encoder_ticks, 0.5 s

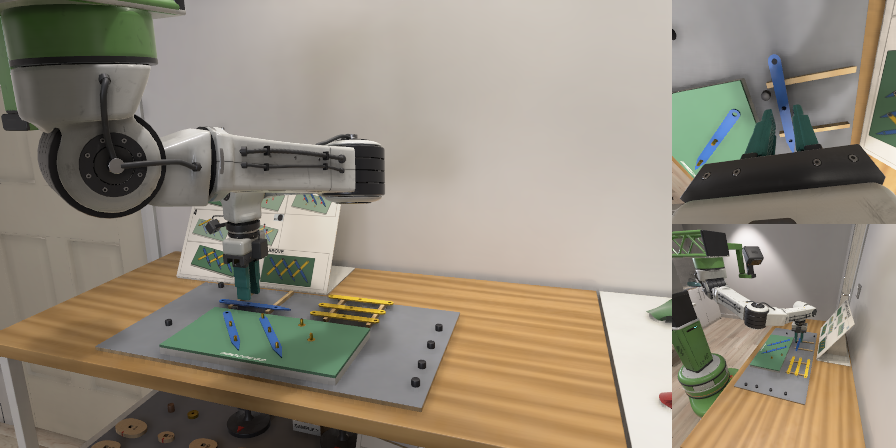R joints 29 81 -100 92 -99 81 -30, 783 157 50, 0 0 -100, 100 8 0, 27. Torso joints 414. Base. Camera -76 -484 461, 87 43 -25, 44 -90 -4
2382,2975,913,3095,924,2966,1704,27,414,0,0,2048

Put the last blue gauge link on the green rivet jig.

2383,2950,907,3085,900,2959,1698,27,416,0,0,2048
